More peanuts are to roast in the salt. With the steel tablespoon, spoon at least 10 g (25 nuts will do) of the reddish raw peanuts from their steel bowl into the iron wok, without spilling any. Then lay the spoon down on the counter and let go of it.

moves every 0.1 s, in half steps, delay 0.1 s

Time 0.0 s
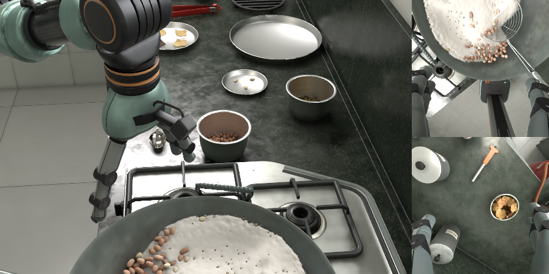C540 R401622286500600500565500576126t500425646i512574647m488574647e343591335 L478623376500600500435500424126t500575645i512426647m488426647e421591425

R498498502 L498498502
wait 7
L496498502
Lt500499500i500501500m500501500
L496500504496506500500t500491500i500509500m500509500
L496506506490514503500t500488500i500512500m500512500
L495512510484526507500t500489500i500511500m500511500
L493516516478538507500t500492500i500511500m500511500
L489514521472544508500t500494500i500511500m500511500
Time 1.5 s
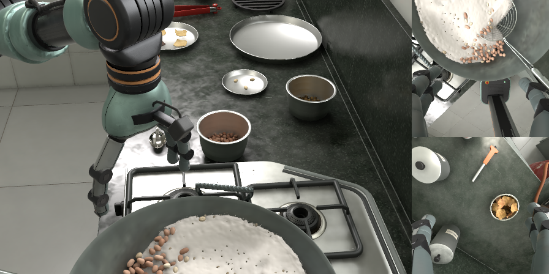C540 R401623285500600500565500576126t500425646i512574647m488574647e343591335 L477624377497600494428494431109t500564646i512438647m488438647e421594428

L485514523472548506500t500494500i500511500m500511500
L483510523472548504500t500494500i500511500m500511500
L480510525474548502500t500493500i500511496m500511496
L478508531474548502500t500492500i500511492m500511492
L476508536476548499500t500492499i500513485m500513485
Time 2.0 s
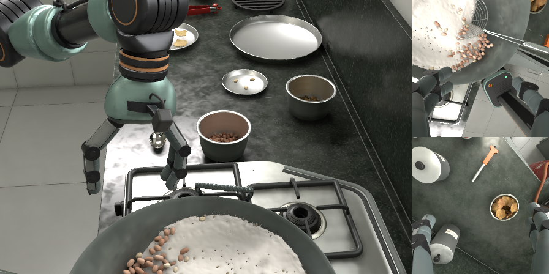C540 R401622286500600500565500576126t500425646i512574647m488574647e343591335 L474628381487596474407479469082t500554646i512455646m488455646e422603440

L475508542476548499500t500491496i500512487m500512487
L473510546478550497500t500491493i500511492m500511492
L471510552478550495500t500491489i500510497m500510497
L471512556480552495500t500488487i500506499m500506499
L472514560480552495500t500490491i500505500m500505500
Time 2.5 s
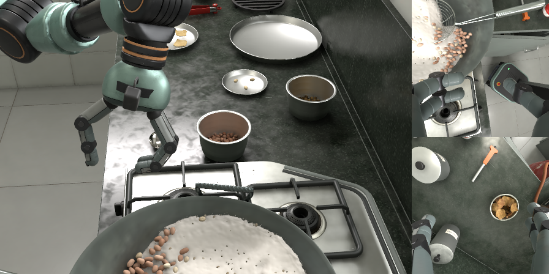C540 R401622286500600500565500576126t500425646i512574647m488574647e343591335 L467630391475590463403480516049t500539639i512474631m488474631e422609456

L472514564482550495500t500492495i500504500m500504500
L470516570482550493500t500494498
L472518574484550493500t500495500
L473520580483552491500t500493500
L475520584483552491500t500495500i500501500m500501500
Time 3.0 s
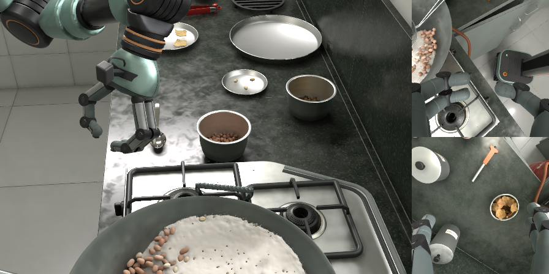C540 R401622286500600500565500576126t500425646i512574647m488574647e343591335 L460635408463585463420492560030t500526629i512480630m488480630e421612475

L477522590484552493500
L480524593486552493500t500499499i500502499m500502499
L482524593486552493500t500496498i500504498m500504498
R496498500 L484526597485552491500t500500501i500499500m500499500
L488528603485554491500i500498501m500498501
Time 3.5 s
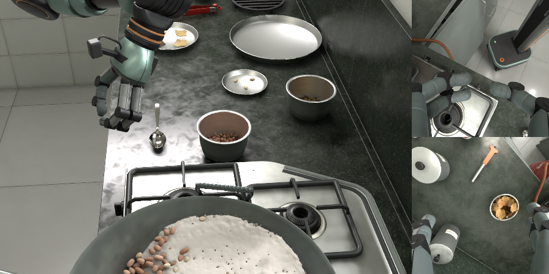C540 R401622286500600500565500576126t500425646i512574647m488574647e343591334 L455641431454584470455507589022t500521628i512482630m488482630e419609495

L492528605485552491500
L497530606483552491500t500501500
L499532606483550491500
L500538604483550489500
L504542604483550487500
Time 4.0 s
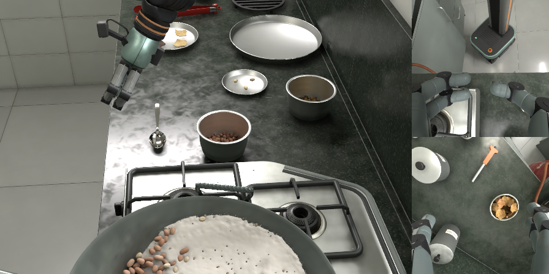C540 R401622286500600500565500576126t500425646i512574647m488574647e343591334 L454649458450584480500522597024t500521630i512480630m488480630e417599514

L506546600481548485500
L508552600481548483500
L508558596481548479500
L512564591481548477500
L513566585480546475500
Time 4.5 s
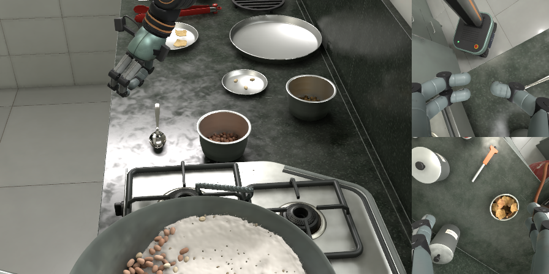C540 R401622286500600500565500576126t500425646i512574647m488574647e343591334 L457664486456589487547535581025t500521629i512480630m488480630e414587527

L513568577482544471500
L514566571484544469500
L514566567486544467500
L516562561488542465500
L516558557490540465500
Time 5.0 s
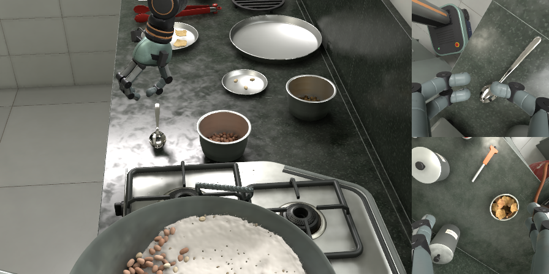C540 R401622286500600500565500576126t500425646i512574647m488574647e343591334 L461681504472595487579530553025t500521629i512480630m488480630e410586530

L515550549492536466500
L512540537494530470500
L510526525497522476500
L505518520499516484500
L503508512501510490500
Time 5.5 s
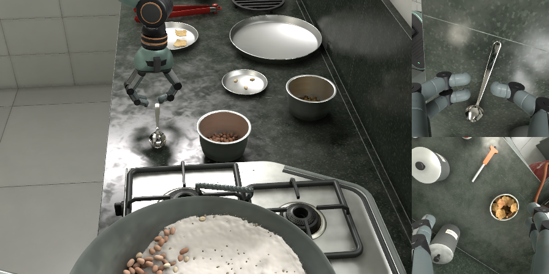C540 R401622286500600500565500576126t500425646i512574647m488574647e343591334 L466693515494599486596510526025t500521629i512480630m488480630e406588533

L500502504
hold
hold
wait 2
L496496500
L494494498
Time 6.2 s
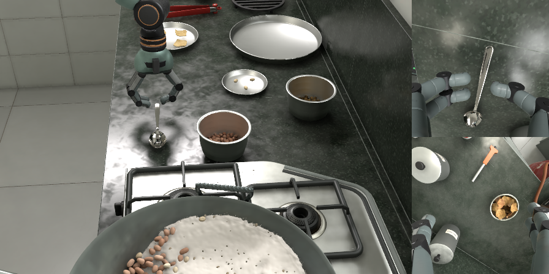C540 R401622286500600500565500576126t500425646i512574647m488574647e343591334 L467695517498599486597505522025t500521629i512480630m488480630e405588533

hold
hold
hold
L500510500500508494500
L504522502500514492500
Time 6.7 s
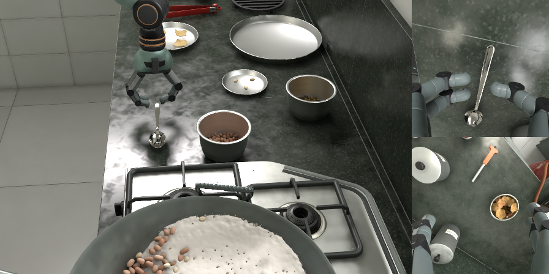C540 R401622286500600500565500576126t500425646i512574647m488574647e343591334 L466695517498599486597505522025t500521629i512480630m488480630e405587533

L502530502500512494500
L500526500
L496516500
L496504500
hold
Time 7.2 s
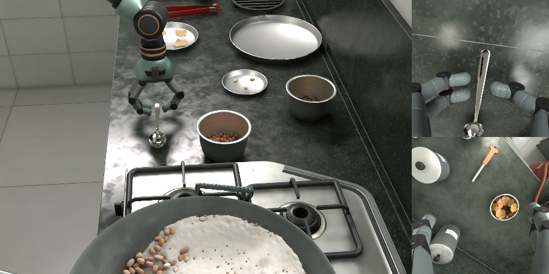C540 R401622286500600500565500576126t500425646i512574647m488574647e343591334 L467701517500599486599502515025t500521629i512480630m488480630e403595530

hold
L498500500
L498502500
L496506498
L496506500
L496508500
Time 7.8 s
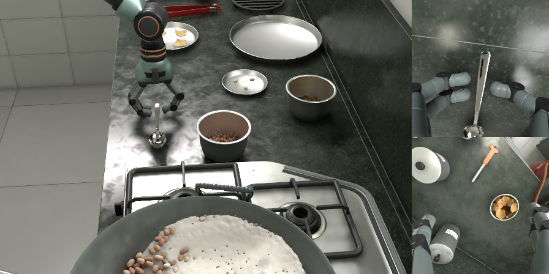C540 R401622286500600500565500576126t500425646i512574647m488574647e343591334 L467702517500599486599502515025t500521629i512480630m488480630e403596529

L498506500
L498496500i500500501
hold
hold
hold
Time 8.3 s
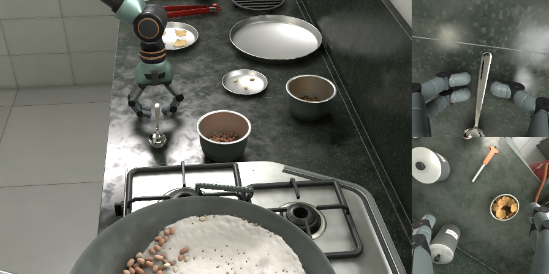C540 R401622286500600500565500576126t500425646i512574647m488574647e344591334 L467703517500599487599502515025t500522629i512480630m488480630e403597528

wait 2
Lt500496500i500503500m500503500
Lt500495500i500505500m500505500
hold
Lt500497500i500505500m500505500
Lt500497500i500505500m500505500
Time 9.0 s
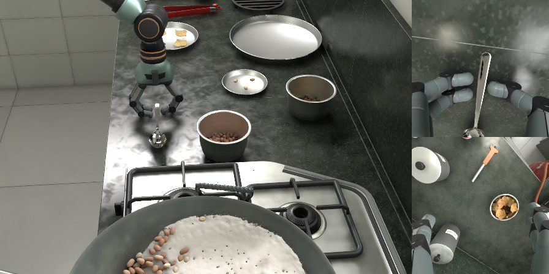C540 R401622286500600500565500576126t500425646i512574647m488574647e344591334 L467703517500599486599502515017t500517629i512484630m488484630e403597528

Lt500497500i500505500m500505500
Lt500497500i500505500m500505500
Lt500496500i500505500m500505500
Lt500496500i500505500m500502500
Lt500500499i500500499
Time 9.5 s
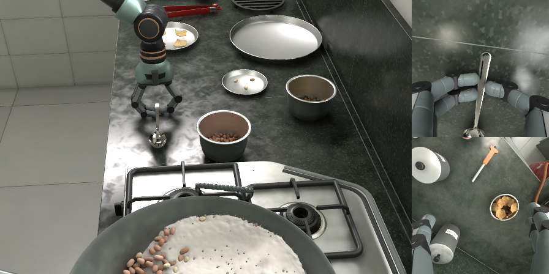C540 R401622286500600500565500576126t500425646i512574647m488574647e343591334 L467703517500599486599502515007t500514630i512490630m488490631e403597528

Lt500498498i500501498m500502498
Li500502498m500503498
Lt500497498
L498496500t500497499i500502500m500503499
hold
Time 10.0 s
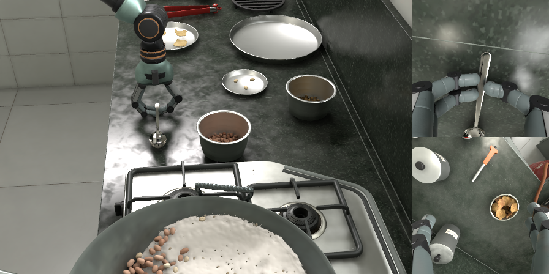C540 R401622286500600500565500576126t500425646i512574647m488574647e343591334 L467703517500599486599502515005t500513629i512491630m488490630e403597528

hold
hold
L498494498
L498490498
L498482500
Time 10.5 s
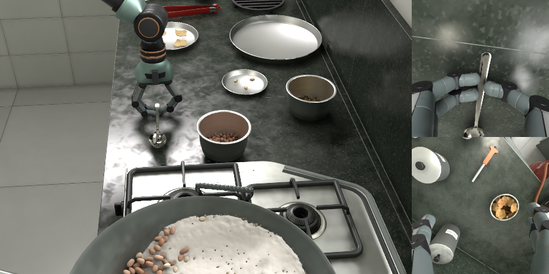C540 R401622286500600500565500576126t500425646i512574647m488574647e344591334 L467702517500599486599502515005t500513629i512491630m488491630e403597529

L496478502
L496470500
L496466500
L498462500
L496466500
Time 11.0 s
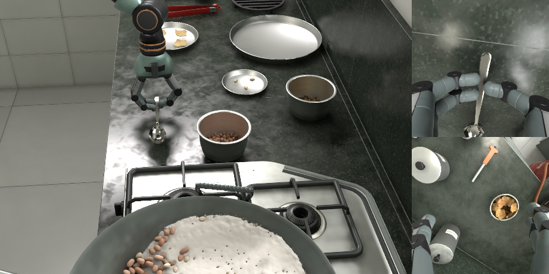C540 R401622286500600500565500576126t500425646i512574647m488574647e343591334 L467697517501599487599502515005t500513629i512491630m488491631e404590532

L498478498
L496490498
hold
hold
L518478501506508502500
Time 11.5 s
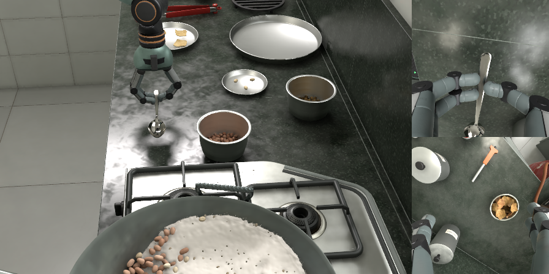C540 R401622286500600500565500576126t500425646i512574647m488574647e343591334 L467693517500599487599502515005t500513629i512491630m488491631e406584534

L542456497514516503500
L568428496524524505500
L578412495532524506500
L584398495538520506500
L578396493540514504500
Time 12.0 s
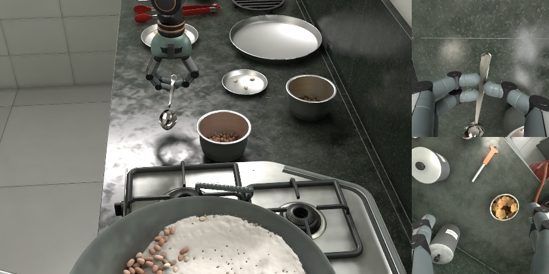C540 R401622286500600500565500576126t500425646i512574647m488574647e343591334 L480680517496600502600504501005t500513629i512491630m488491631e412585529

L568406490544506501500t500497498i500503499m500503498
L561416488550498497500
L555430481552492493500
L546446473554492491500
L540458463555492489500
